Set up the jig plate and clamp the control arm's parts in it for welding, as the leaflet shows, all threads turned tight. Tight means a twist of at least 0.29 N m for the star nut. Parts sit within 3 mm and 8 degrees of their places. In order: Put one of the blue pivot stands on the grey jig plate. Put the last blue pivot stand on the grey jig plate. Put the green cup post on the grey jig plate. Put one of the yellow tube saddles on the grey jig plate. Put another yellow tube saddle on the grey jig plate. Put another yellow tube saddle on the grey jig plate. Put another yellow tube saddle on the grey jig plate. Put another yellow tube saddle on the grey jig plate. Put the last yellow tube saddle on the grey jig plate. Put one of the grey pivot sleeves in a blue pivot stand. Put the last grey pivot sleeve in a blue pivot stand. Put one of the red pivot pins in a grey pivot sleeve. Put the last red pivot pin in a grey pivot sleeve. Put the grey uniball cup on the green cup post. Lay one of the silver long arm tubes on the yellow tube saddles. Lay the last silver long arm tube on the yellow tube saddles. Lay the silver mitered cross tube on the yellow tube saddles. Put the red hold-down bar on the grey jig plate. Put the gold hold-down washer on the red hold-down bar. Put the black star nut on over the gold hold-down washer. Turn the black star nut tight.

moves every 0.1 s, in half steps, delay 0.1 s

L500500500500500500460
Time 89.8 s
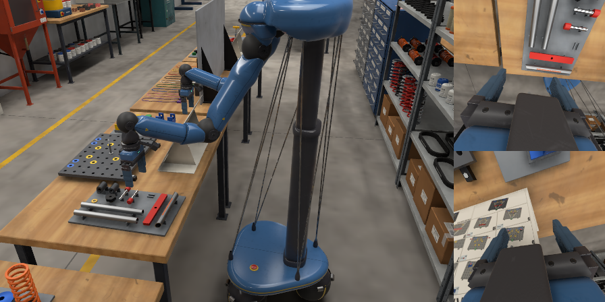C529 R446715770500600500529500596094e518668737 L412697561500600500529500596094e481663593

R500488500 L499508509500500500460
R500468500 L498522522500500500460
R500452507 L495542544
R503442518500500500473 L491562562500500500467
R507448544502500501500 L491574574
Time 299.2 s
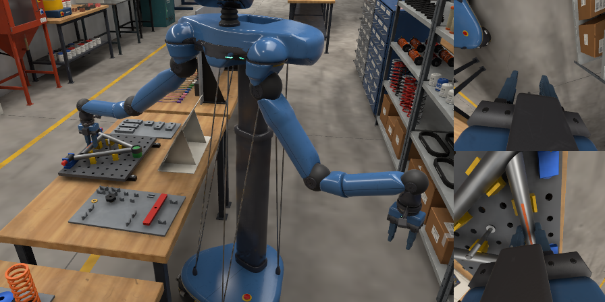C529 R321740711500600500402500520025e392669677 L635717486501600499571499430047e576683535

hold
hold
hold
hold
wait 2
R500480500
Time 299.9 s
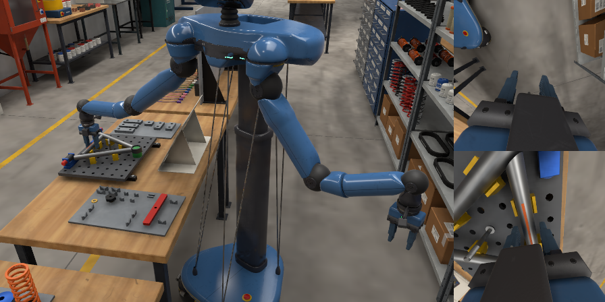C529 R321741711500600500402500520043e392669677 L635717486501600499571499430047e576684535

R502462497
R511456481 L500500500
R523462460500500500504
R539474435
R551490414499502497500
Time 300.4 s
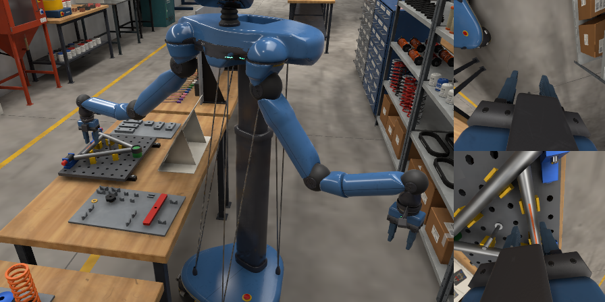C529 R323732707499600500402499520043e396675674 L635717486501600499571498430047e576684535

R557498404
R559502405
R560504406
R560504406498502499500
R562504407
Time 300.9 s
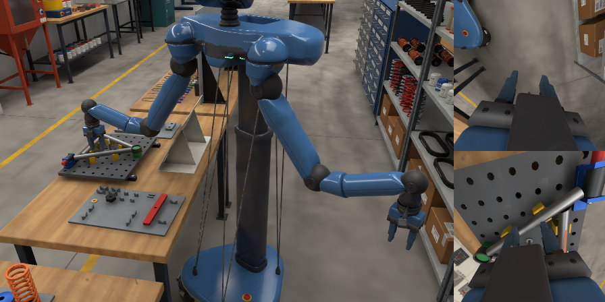C529 R338731682500600500402500521047e413691660 L635717486501600499571498430047e576684535

R564506408
R564506408501500503500
R563506409499502506500
R566506411499502506500
R568506412
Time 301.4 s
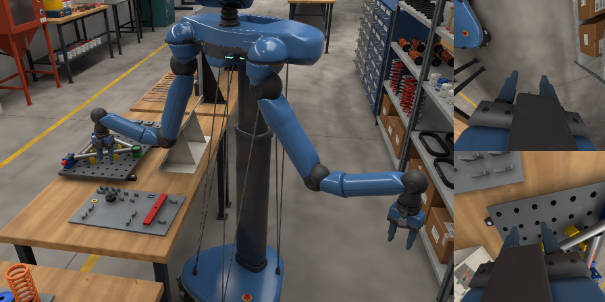C529 R355732657497600501403497522047e432700649 L635717486501600499571498430047e576684535

R568506412497500501500
R570506413
R573508416497502498500
R575508417
R575508417
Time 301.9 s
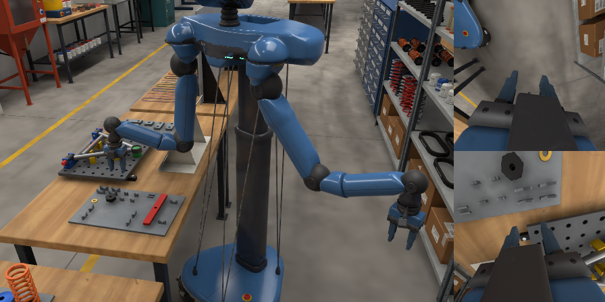C529 R374733633495600500403495523047e451703646 L635717486501600499571499430047e576684535

R577508418498500496500
R577508420
R579508421499502495500
R579508421
R581510422500502496500
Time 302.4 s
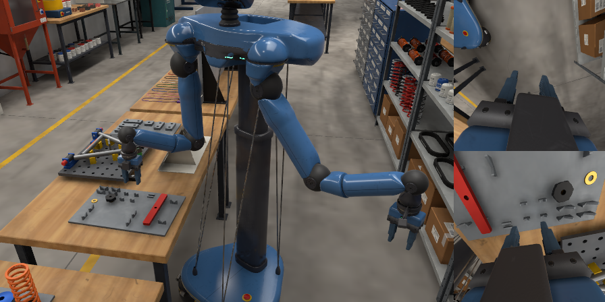C529 R396735611497600499403498524047e462703650 L635717486501600499571499430047e576684535

R582510425
R580512427500500496500
R574518434
R560524445
R536526466
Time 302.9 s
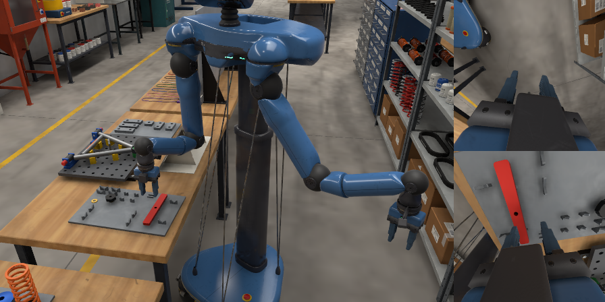C529 R417738592499600501403499525047e461703654 L635717486501600499571499430047e576684535

R515522486
R505514496498502499500
hold
hold
hold
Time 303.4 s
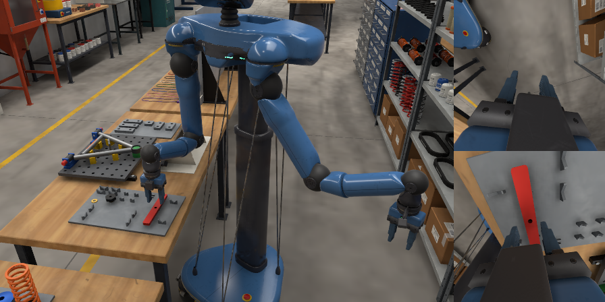C529 R422743587500600500403500525047e461703654 L635717486501600499571499430047e576684535

hold
R498512496
R496526495500498500500
R495536497
R497542498
R498532499
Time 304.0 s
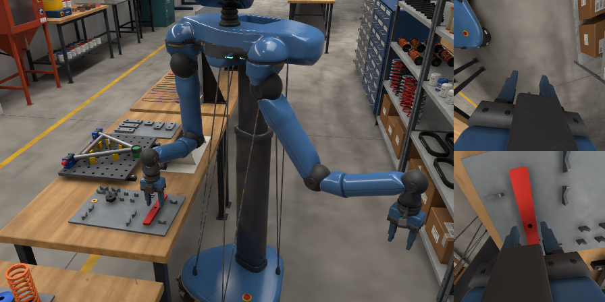C529 R421748586500600500403500525047e461703654 L635717486501600499571499430047e576684535

R500518500
R500508500
hold
hold
R500498500500500500472
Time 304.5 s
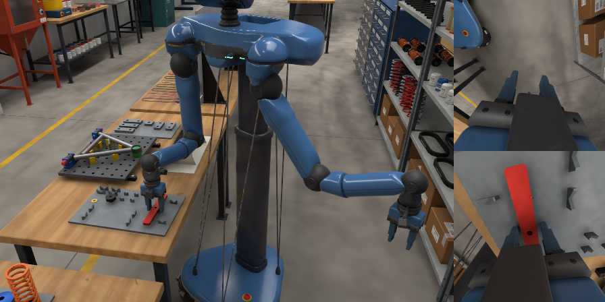C529 R421753586500600500403500525047e461703655 L635717486501600499571499430047e576684535

hold
hold
hold
hold
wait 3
R496482502
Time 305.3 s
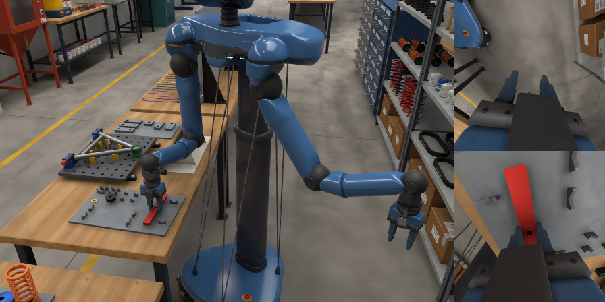C529 R421753586500600500403500525030e461703655 L635717486501600499571499430047e576684535

R488464509
R463454527
R439452548
R425462560500500500500
R419474566
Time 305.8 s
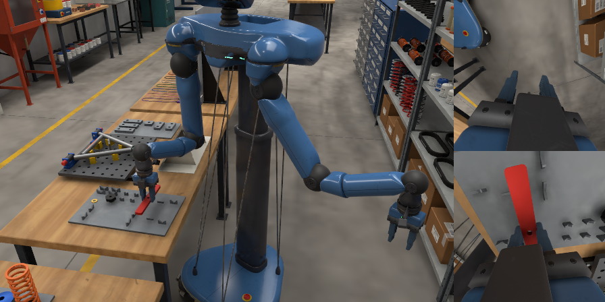C529 R412743593501600500403501524030e461703653 L635717486501600499571499430047e576684535

R419480570502498501500
R421482572
R422482573
R425482576501500503500
R427482580500500504500
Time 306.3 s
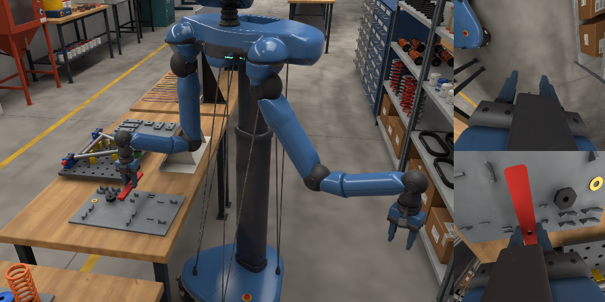C529 R390738613501600499403501523030e458703648 L635717486501600499571499430047e576684535

R431480582500500507500
R433480586502498508500
R435482587502498508500
R439482587503500506500
R442480591503500506500
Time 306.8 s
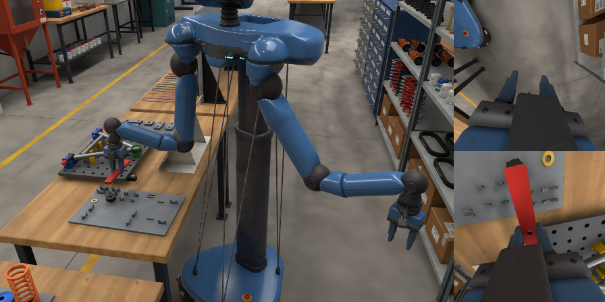C529 R371733635495600499403495522030e450703646 L635717486501600499571499430047e576684535

R445480593
R450480596502500504500
R454482598505500503500
R455482599
R460480599504498500500
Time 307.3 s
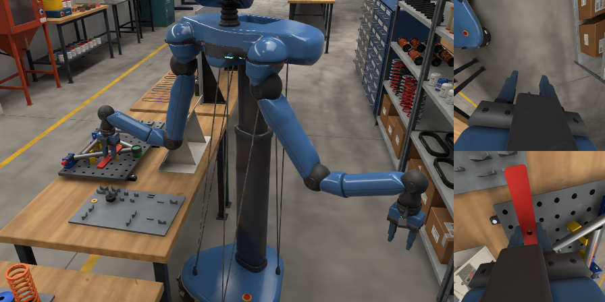C529 R357728661492600501403492522030e437701649 L635717486501600499571499430047e576684535

R465480602
R469482603503500499500
R471482604502500497500
R474482603501500494500
R476486600500500493500
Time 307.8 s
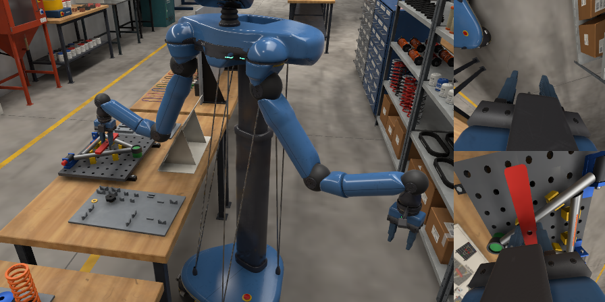C529 R348724689494600502402493521030e423696659 L635717486501600499571499430047e576684535

R483496580498498492500
R490506559496498491500
R495512532499500495500
R498514511
R500510500
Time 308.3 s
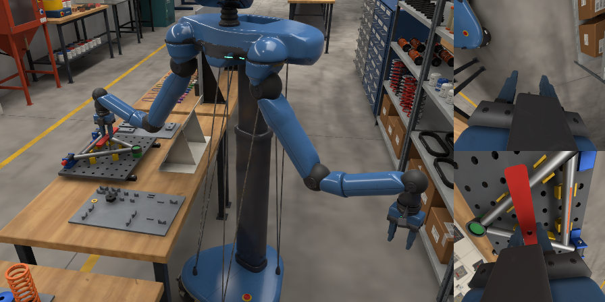C529 R345725706500600500402500520030e412688670 L635717486501600499571499430047e576684535

hold
hold
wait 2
R500500500
R502504501
R502506501
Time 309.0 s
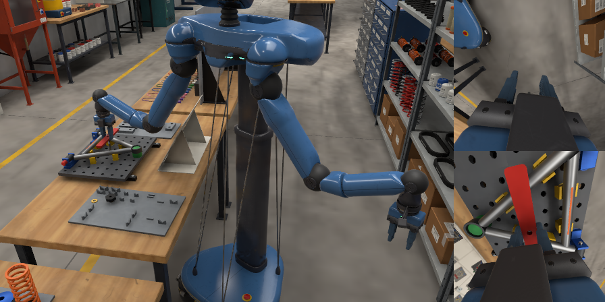C529 R345726706500600500402500520030e413689670 L635717486501600499571499430047e576684535

R502508501
R500508500
R500508500
R500506500
R501508498
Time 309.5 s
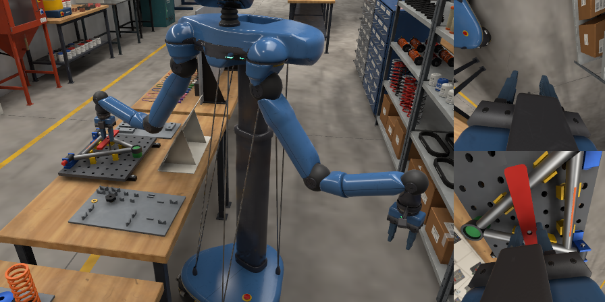C529 R345729706500600500402500520030e413689670 L635717486501600499571499430047e576684535

R501508498
R500508500
R500508500
R500508500
R500508500
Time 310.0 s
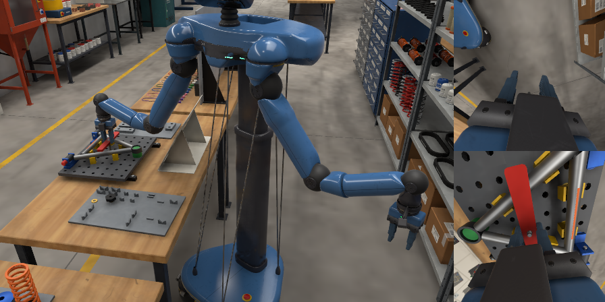C529 R345732706500600500402500520030e414689669 L635717486501600499571499430047e576684535

R500506500
R500508500
R500508500
R500508500
R500508500
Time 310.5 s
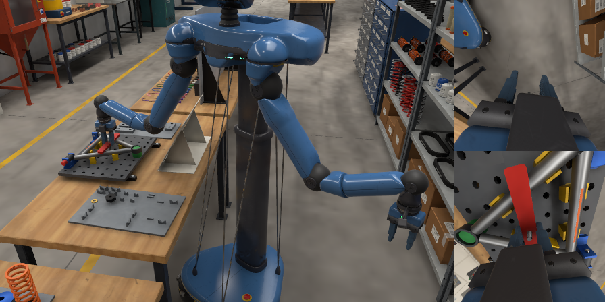C529 R345734706500600500402500520030e414690669 L635717486501600499571499430047e576684535

R500508500500500500517
hold
hold
hold
hold
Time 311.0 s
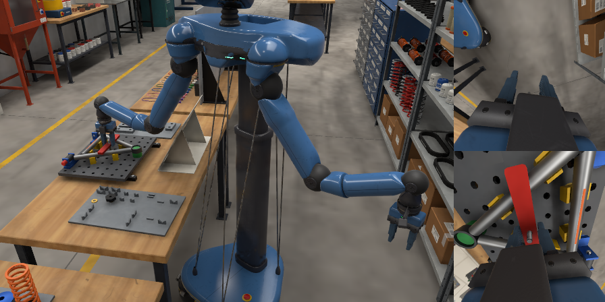C529 R345736706500600500402500520043e414690669 L635717486501600499571499430047e576684535

hold
hold
hold
hold
R500482500
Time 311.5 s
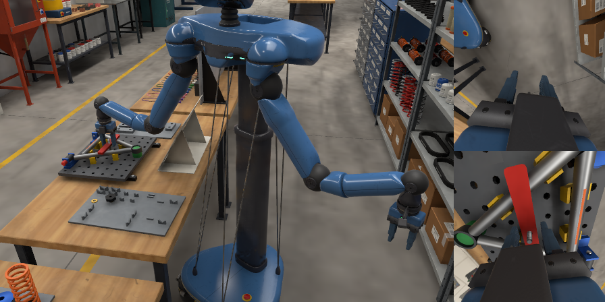C529 R345736706500600500402500520047e415690669 L635717486501600499571499430047e576684535

R501466494
R501464470
R502472441
R503482416
R502494399
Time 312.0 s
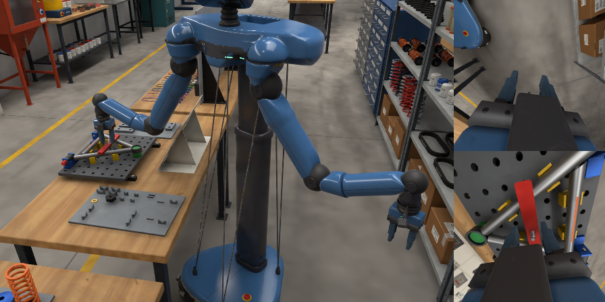C529 R345729699500600500402500520047e415691666 L635717486501600499571498430047e576684535

R503504393
R503506393499500502500
R503508393
R503510393
R505510394
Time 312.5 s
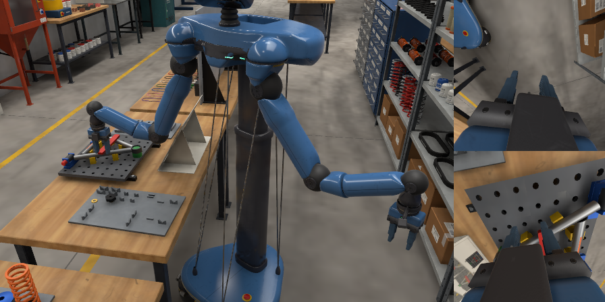C529 R346729670499600501402499520047e421695654 L635717486501600499571499430047e576684535

R505512394498500499500
R503514393
R502514394498500499500
R502516394
R502518394
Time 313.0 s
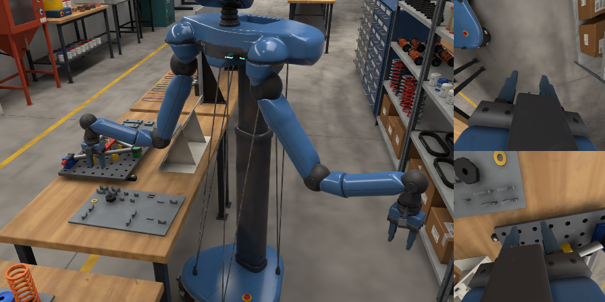C529 R347733641500600500402500520047e424697645 L635717486501600499571499430047e576684535

R504518395
R503522397
R503532413
R502538434
R501534463
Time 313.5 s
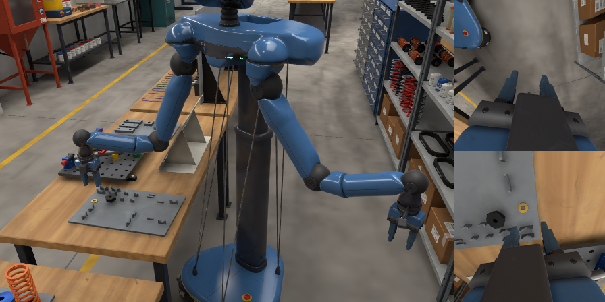C529 R348739613500600501402500520047e423696636 L635717486501600499571499430047e576684535

R498524487
hold
R500502500
hold
hold
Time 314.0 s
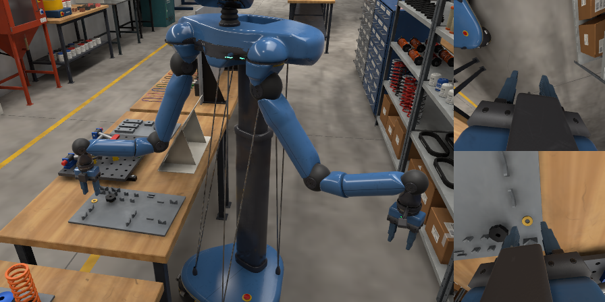C529 R348745608500600500402500520047e423696635 L635717486501600499571499430047e576684535

hold
R502512501
R504526500
R505536499
R505540499
R504532498
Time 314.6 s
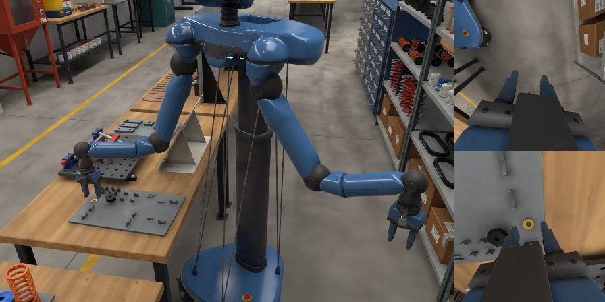C529 R349750608500600500402500520047e424696635 L635717486501600499571499430047e576684535

R501520498
hold
hold
R500500500500500500470
hold
